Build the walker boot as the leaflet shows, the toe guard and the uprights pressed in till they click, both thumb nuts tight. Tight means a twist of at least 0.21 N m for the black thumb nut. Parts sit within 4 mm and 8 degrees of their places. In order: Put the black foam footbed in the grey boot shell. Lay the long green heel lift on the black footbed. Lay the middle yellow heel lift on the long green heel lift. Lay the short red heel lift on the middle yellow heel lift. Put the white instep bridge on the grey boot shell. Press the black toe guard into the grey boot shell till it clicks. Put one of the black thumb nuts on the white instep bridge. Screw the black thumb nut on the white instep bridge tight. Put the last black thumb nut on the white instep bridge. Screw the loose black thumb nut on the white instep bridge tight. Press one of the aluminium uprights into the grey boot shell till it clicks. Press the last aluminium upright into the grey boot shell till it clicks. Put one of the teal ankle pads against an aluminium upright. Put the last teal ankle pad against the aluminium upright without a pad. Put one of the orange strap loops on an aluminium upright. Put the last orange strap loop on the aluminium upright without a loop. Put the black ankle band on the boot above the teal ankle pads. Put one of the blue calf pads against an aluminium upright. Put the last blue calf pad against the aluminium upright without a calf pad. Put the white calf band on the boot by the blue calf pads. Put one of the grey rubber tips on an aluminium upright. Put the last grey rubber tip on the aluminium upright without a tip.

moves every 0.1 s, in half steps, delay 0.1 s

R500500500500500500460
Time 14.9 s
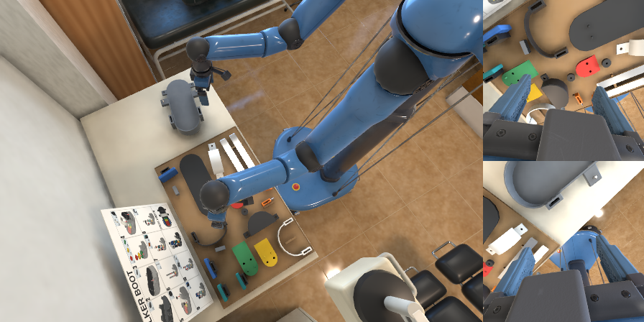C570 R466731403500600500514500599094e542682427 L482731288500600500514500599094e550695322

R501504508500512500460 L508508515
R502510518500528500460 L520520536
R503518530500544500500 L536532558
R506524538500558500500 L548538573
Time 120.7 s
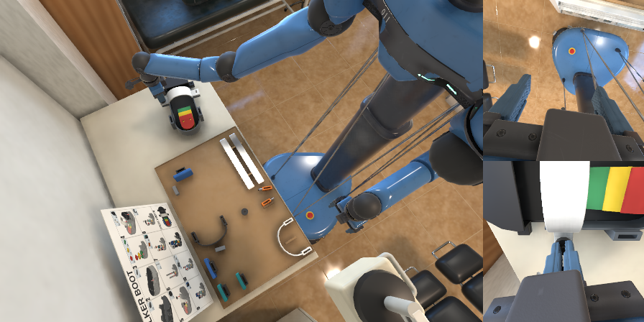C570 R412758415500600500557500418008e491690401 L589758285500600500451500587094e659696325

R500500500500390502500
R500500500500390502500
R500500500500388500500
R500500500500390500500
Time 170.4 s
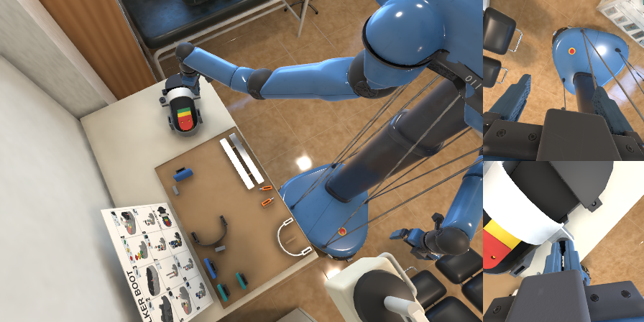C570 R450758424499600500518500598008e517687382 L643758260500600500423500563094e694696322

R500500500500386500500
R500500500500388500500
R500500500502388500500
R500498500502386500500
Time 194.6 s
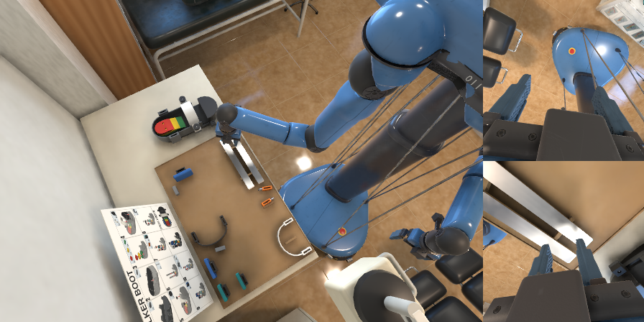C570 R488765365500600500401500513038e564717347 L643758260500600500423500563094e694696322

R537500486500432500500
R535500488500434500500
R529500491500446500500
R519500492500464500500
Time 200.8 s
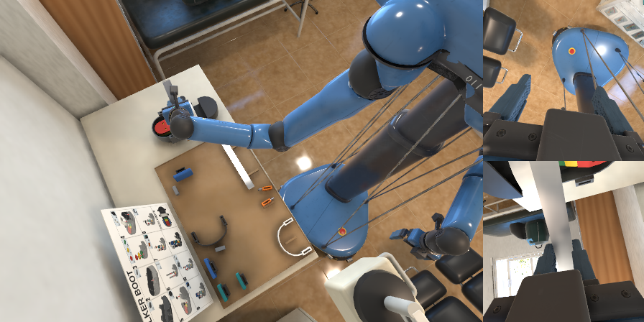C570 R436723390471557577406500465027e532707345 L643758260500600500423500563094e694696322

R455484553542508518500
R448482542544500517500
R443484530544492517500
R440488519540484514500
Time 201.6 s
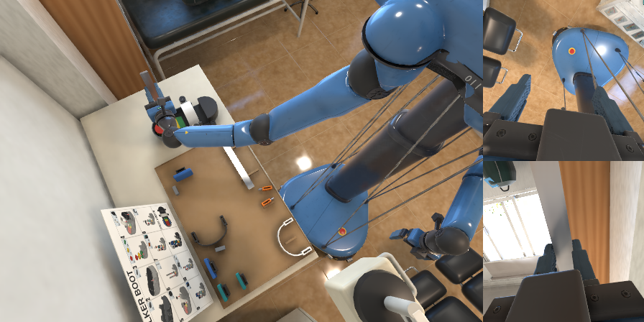C570 R414718402456502590410500456027e518699347 L643758260500600500423500563094e694696322

hold
R500498498
hold
hold
R500504500
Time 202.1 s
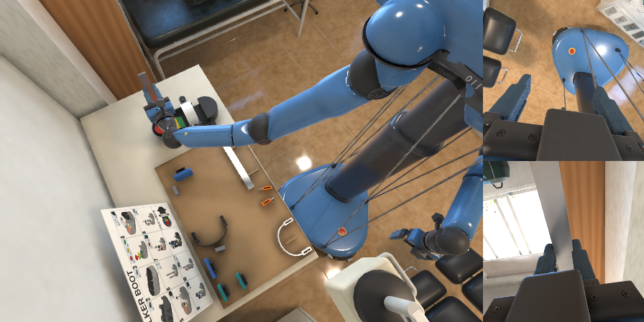C570 R413719402455500589411500455027e517698347 L643758260500600500423500563094e694696322

R500508500
R502508500
R502508500
R500510500
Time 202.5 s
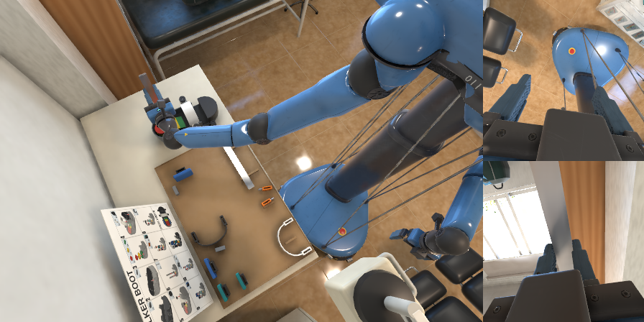C570 R413720402455500589411500455027e516697347 L643758260500600500423500563094e694696322

R500510500
R500510500
R500510500
R500510500
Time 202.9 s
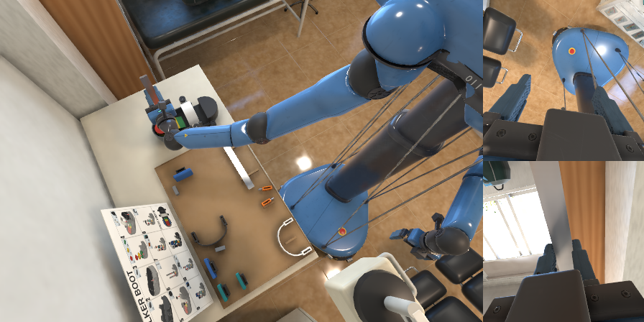C570 R413723402455500589411500455027e515696347 L643758260500600500423500563094e694696322

R500510500
R500510500
R500510500
R500510500
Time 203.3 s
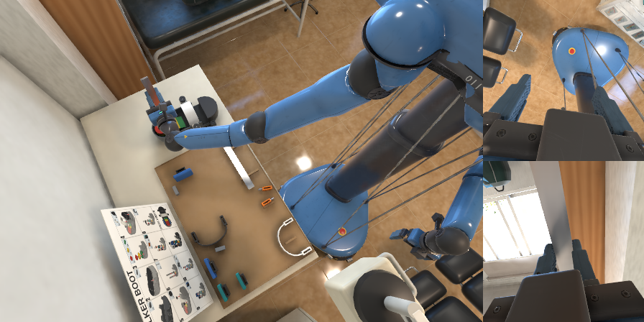C570 R413725402455500589411500455027e514695347 L643758260500600500423500563094e694696322

R500508500
R500508500
R500510500
R500510500
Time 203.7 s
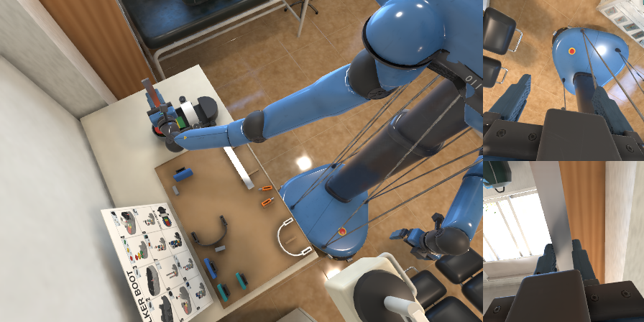C570 R413728402455500589411500455027e512694347 L643758260500600500423500563094e694696322

R500510500
R500510500
R500510500
R500510500
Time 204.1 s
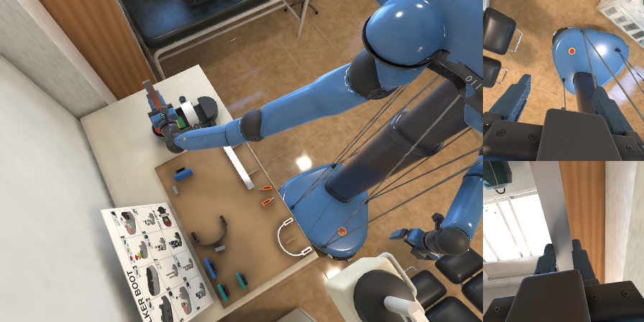C570 R413730402455500589411500455027e510692347 L643758260500600500423500563094e694696322

R500512500
R498500500
R498500500
hold
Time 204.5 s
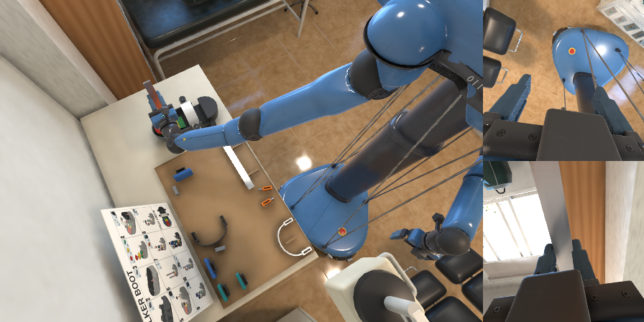C570 R413730402455500589411500455027e509690347 L644758260500600500423500563094e694696322

hold
hold
hold
hold
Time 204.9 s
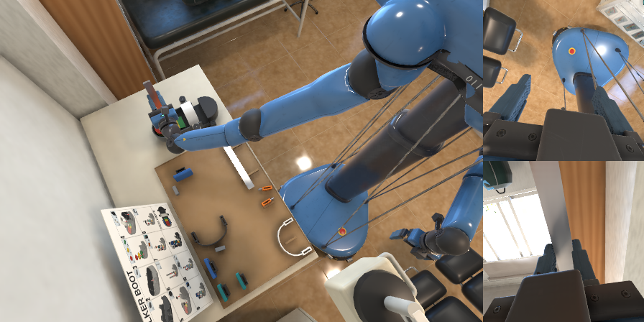C570 R413730402455500589411500455027e509691347 L643758260500600500423500563094e694696322

R498498500500498500500
R498496500
R498494500
R498492500
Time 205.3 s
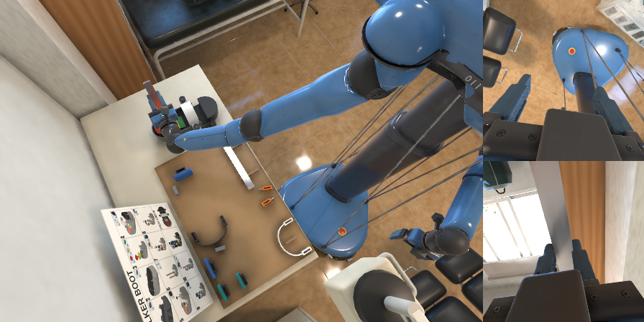C570 R413730402455500589411500455027e510692347 L643758260500600500423500563094e694696322

hold
hold
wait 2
R502498500
R502502500500500498514
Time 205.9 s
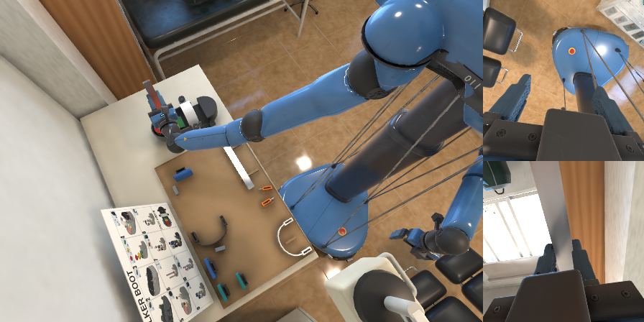C570 R413730402454500589411499454027e511693347 L643758260500600500423500563094e694696322

R502502500500500498513
hold
hold
hold
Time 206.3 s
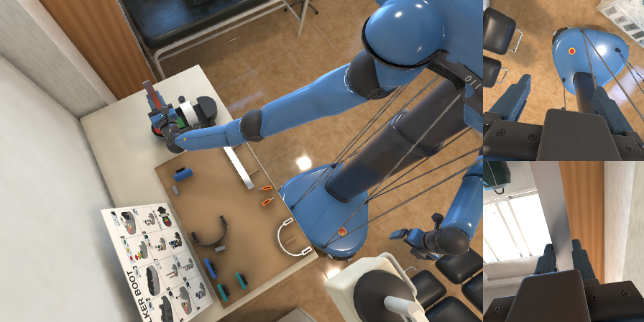C570 R413730402454500589411499454030e510692347 L643758260500600500423500563094e694696322

R502502500
R502498498
R506482483
R517464468
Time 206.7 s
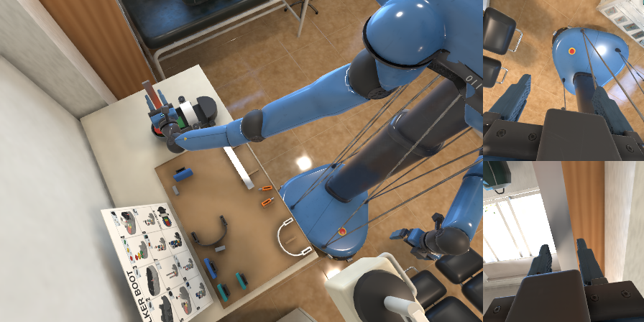C570 R413729402454500589411500454040e511693347 L643758260500600500423500563094e694696322

R525446453
R530440446
R537448448498502498500
R542466459492504497504
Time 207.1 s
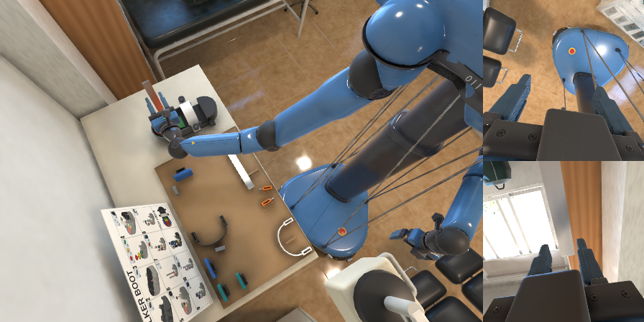C570 R419718391454501589411500454040e523702343 L643758260500600500423500563094e694696322

R550498477483508494500
R560532494475512491500
R569566507464516486500
R578590512458516482500
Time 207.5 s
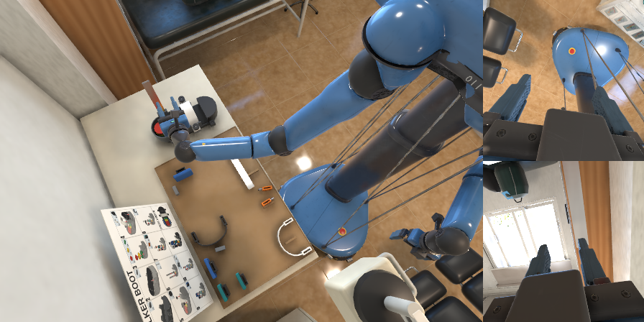C570 R431721387461518590408499460044e533708341 L643758260500600500423500563094e694696322

R583598505454514481500
R586598493449512477500
R586596477447508475500
R587590463445504476500
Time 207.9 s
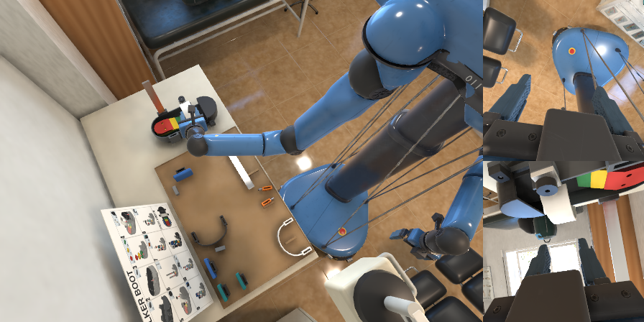C570 R450742386475555579405501469044e543712343 L643758260500600500423500563094e694696322

R589580448443502476500
R590572434443498476500
R588558422441492476500
R587544414439486476500
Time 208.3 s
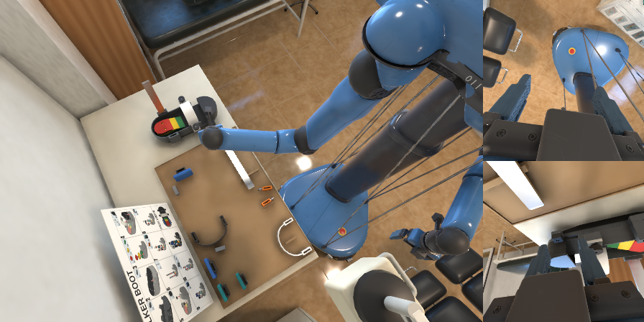C570 R469760374488587548406505467044e555716345 L643758260500600500423500563094e694696322

R583528411442484480500
R577516415448484483500
R557504436461486488500
R534500460475490491500
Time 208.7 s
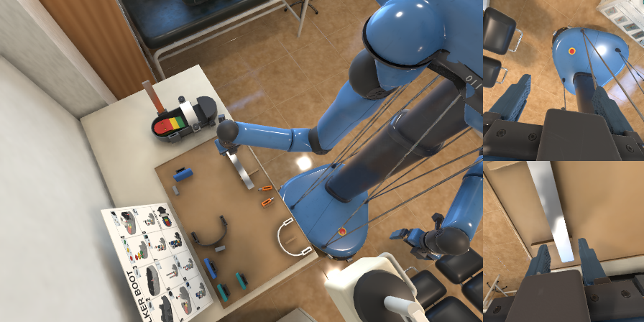C570 R487765355497600508411501454044e567717346 L643758260500600500423500563094e694696322

R514500480487496495500
R503500494
hold
hold
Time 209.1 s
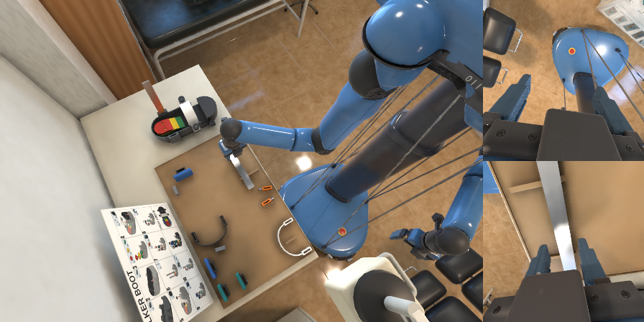C570 R490765351500600500413500451044e569717345 L643758260500600500423500563094e694696322

R500522502
R502546502
R502552500
R500546500500498500500
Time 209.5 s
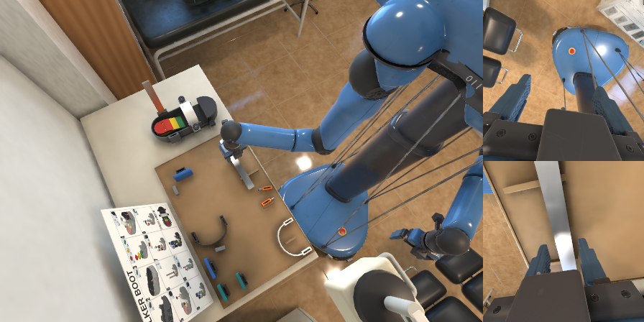C570 R490771351500600500413500451044e570717345 L643758260500600500423500563094e694696322

R500532500
R500516500
hold
hold
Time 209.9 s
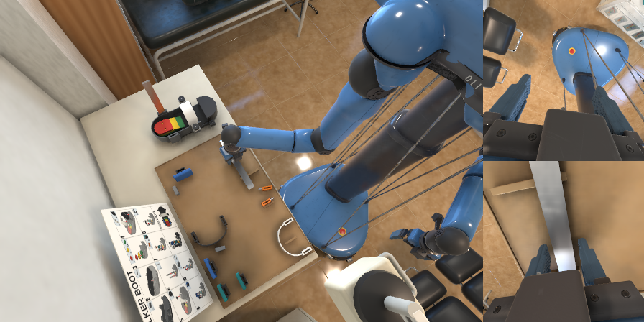C570 R490777351500600500413500450044e570717345 L643758260500600500423500563094e694696322

R500498500500500500460
R500500500500500500460
R500500500500500500460
R500500500500500500460
R500500500500500500472
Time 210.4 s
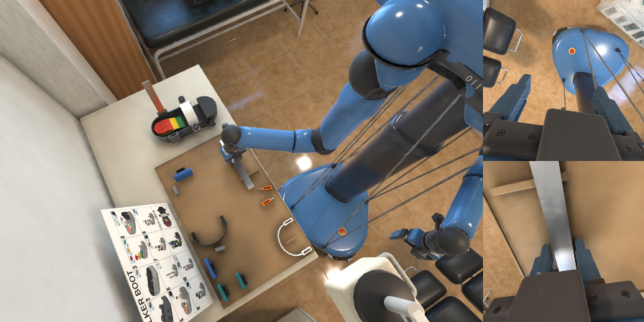C570 R490777351500600500413500450028e570717345 L643758260500600500423500563094e694696322

hold
R500496500
R500486500
R500472500
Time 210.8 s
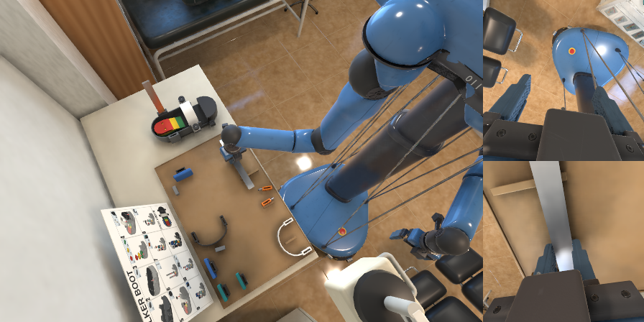C570 R490777351500600500413500450027e570717345 L643758260500600500423500563094e694696322

R502458500
R500450500
R500456500
R500470500
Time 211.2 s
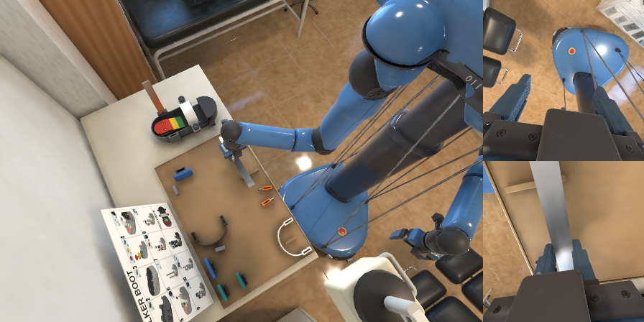C570 R490767351500600500413500450027e570717345 L643758260500600500423500563094e694696322

R500484500
hold
hold
hold
R482500520512506503500
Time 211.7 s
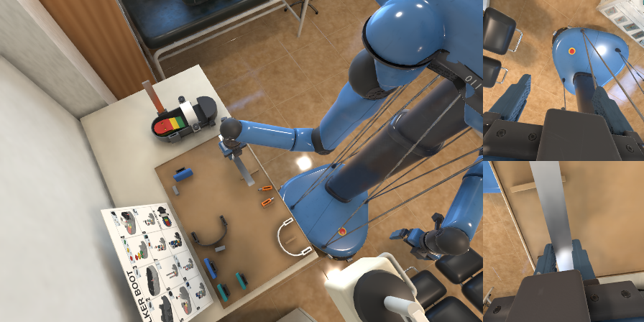C570 R490765351500600500413500450027e569717346 L643758260500600500423500563094e694696322

R464500542527510507500
R450496558537512510500
R439488567543514511500
R431476570550514515500
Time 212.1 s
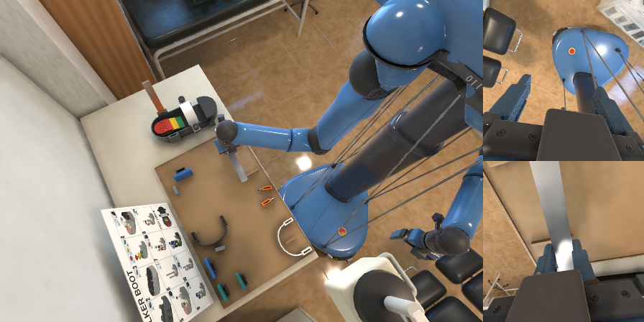C570 R484765359496598518410504456027e565717346 L643758260500600500423500563094e694696322

R429466568552512519500
R428454562552508521500
R427444552552504521500
R426434542550502521500
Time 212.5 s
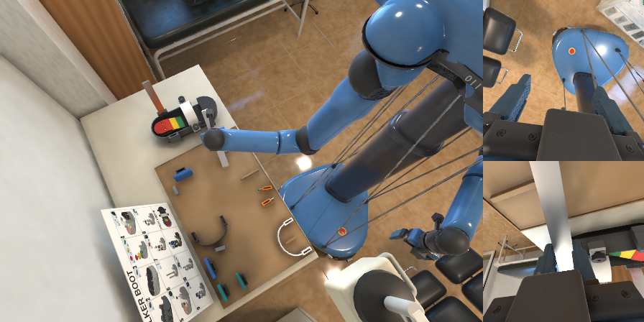C570 R468758374488583554406507467027e555716345 L643758260500600500423500563094e694696322

R425426534551498523500
R426420522549496523500
R429416510547494521500
R432414499545490521500
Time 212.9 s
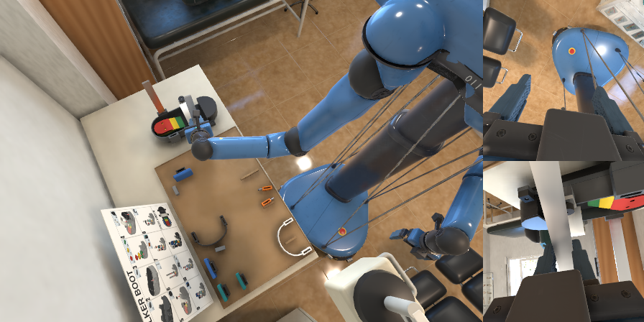C570 R452742382476555580405504469027e545713342 L643758260500600500423500563094e694696322

R435416491540488520500
R438416481538486520500
R441422474536486518500
R451444473532488515500
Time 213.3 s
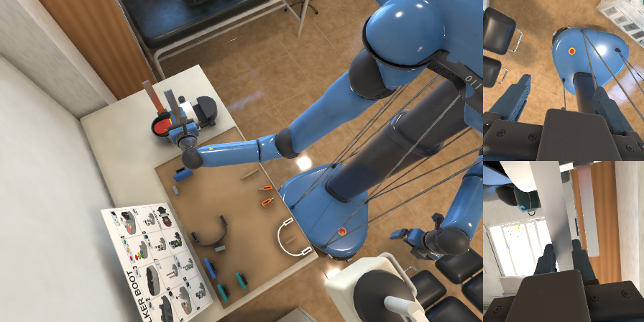C570 R437724380463523590408500462027e538710339 L643758260500600500423500563094e694696322

R463472476525490511500
R476504482515492506500
R487528489508496503500
R496534496504498502500
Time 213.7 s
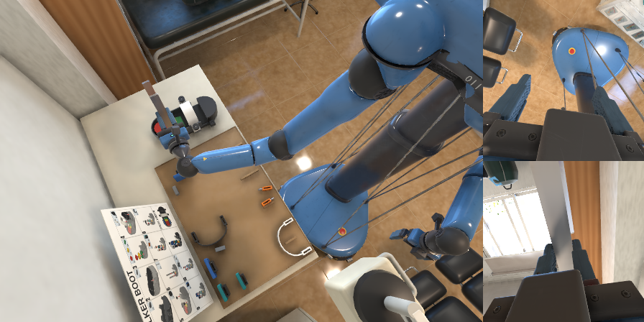C570 R428717374455502589411500455027e533707337 L643758260500600500423500563094e694696322

R500526500
R500512500
R500504500
hold
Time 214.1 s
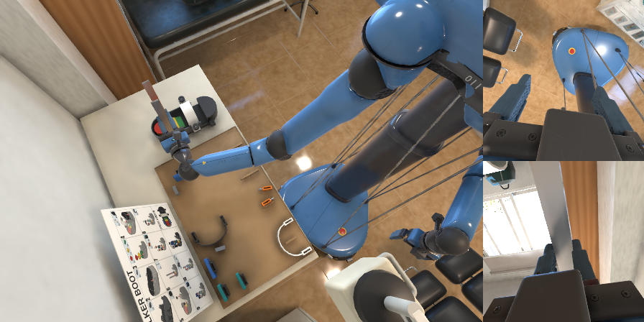C570 R427723374454500589411500454027e531707337 L643758260500600500423500563094e694696322

hold
hold
R500500500
R500504500
R500506500
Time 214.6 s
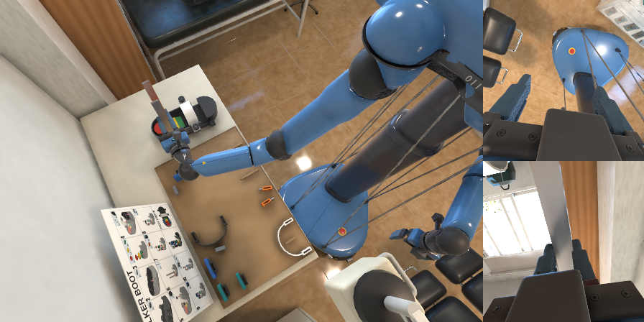C570 R427723374454500589411500454027e531707337 L643758260500600500423500563094e694696322

R500508500
R502510500
R502510500
R500510500
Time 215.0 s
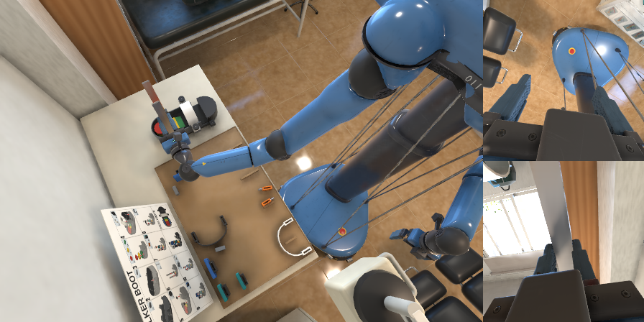C570 R427725374454500589411500454027e531706337 L643758260500600500423500563094e694696322

R500510500
R502512502
R502512500
R502510500
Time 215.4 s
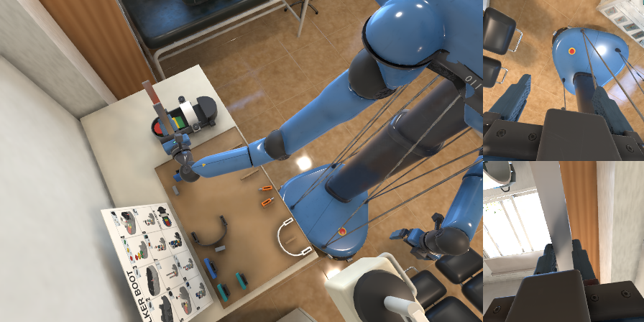C570 R427728374454500589411499454027e530706337 L643758260500600500423500563094e694696322

R502510500
R502510500
R500510500
R500512500
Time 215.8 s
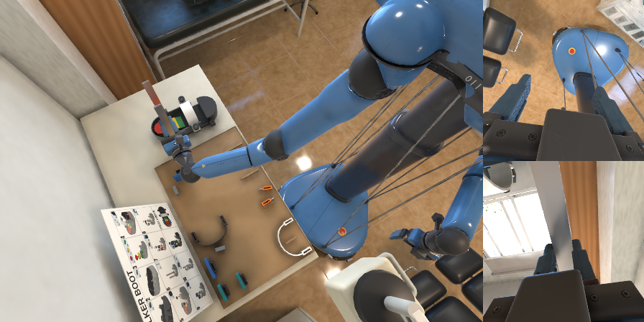C570 R427730374454500589411499454027e529705336 L643758260500600500423500563094e694696322

R502510500
R502510500
R502510502
R502510502
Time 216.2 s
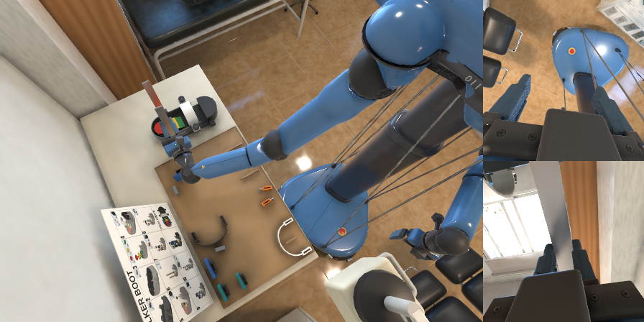C570 R427733374454500589411499454027e528705336 L643758260500600500423500563094e694696322

R502510500
R502510500
R502512500
R502512500
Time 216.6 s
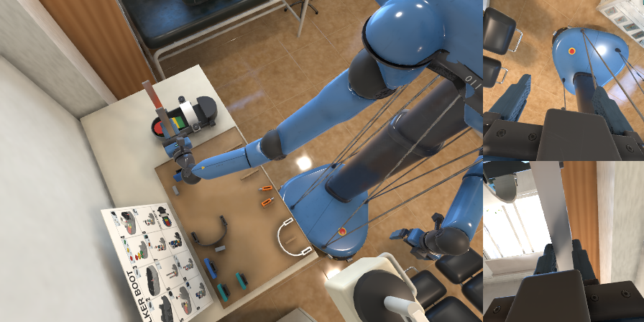C570 R427735374454500589411499454027e527704336 L643758260500600500423500563094e694696322

R502512500
R500500500500500500500
R500500502
hold
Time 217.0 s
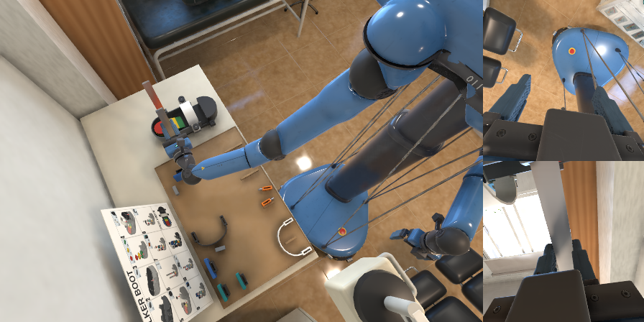C570 R427735374454500589411500454027e526704336 L643758260500600500423500563094e694696322

hold
hold
hold
R504498502500502500500
R504494502
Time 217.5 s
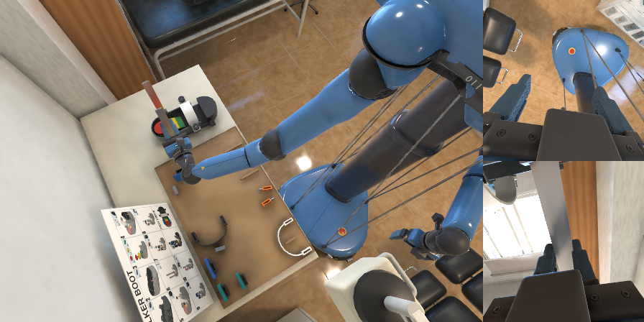C570 R427735374454500589411500454027e526704336 L643758260500600500423500563094e694696322

hold
R502492502
hold
hold
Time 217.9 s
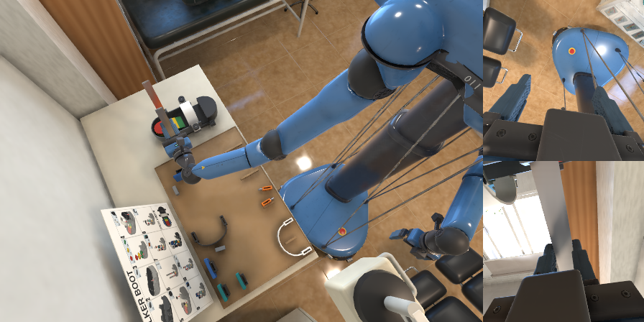C570 R427735374454500589411500454027e527704336 L643758260500600500423500563094e694696322

hold
R504498498
R504500498502502500515
R504500500500502500513
R504498502500502500500
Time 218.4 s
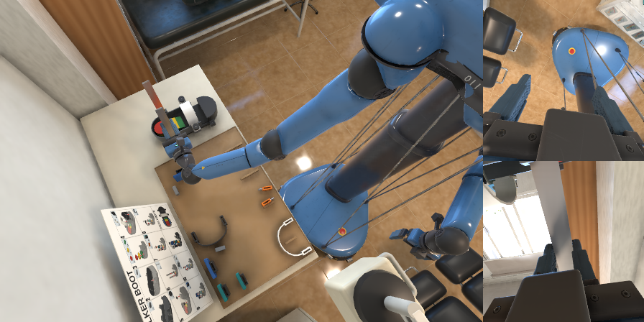C570 R427735374454500589411500454027e527704336 L643758260500600500423500563094e694696322

hold
hold
hold
R502500496
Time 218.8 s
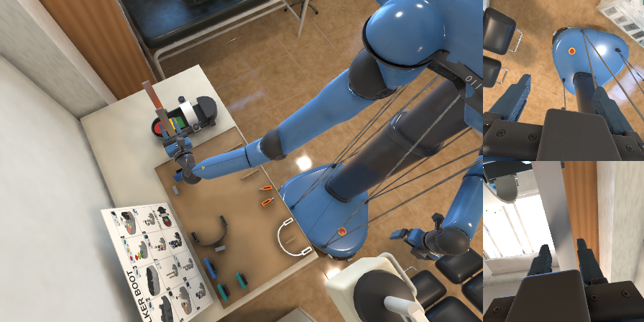C570 R427735374454500589411500454040e527704336 L643758260500600500423500563094e694696322

R510494479498500500500
R520488464494502503500
R530490457485506512500
R532496456476510519503
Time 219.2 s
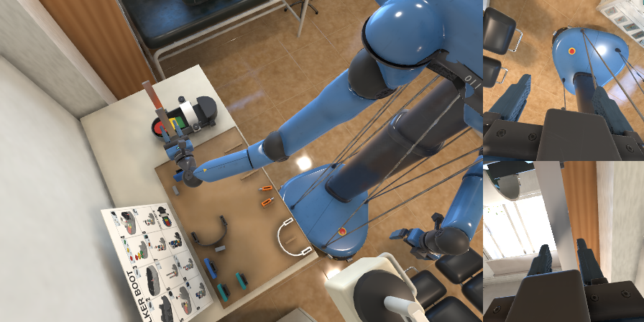C570 R430734370455501589411498455040e530706335 L643758260500600500423500563094e694696322

R528508463463514526500
R525516469453518533500
R523520469448522538500
R522524463444526538500
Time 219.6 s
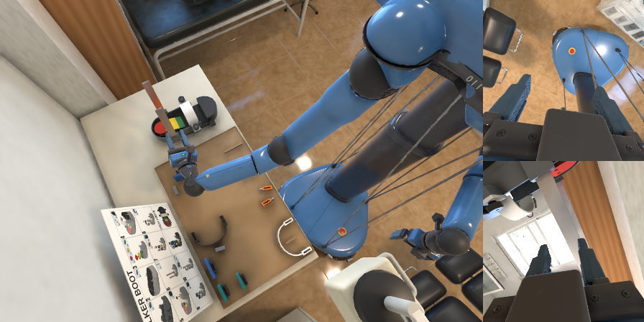C570 R436735361462518591410470468043e533707332 L643758260500600500423500563094e694696322

R523524455443528534500
R525524447443528532500
R523522437443530530500
R525520429441532528500
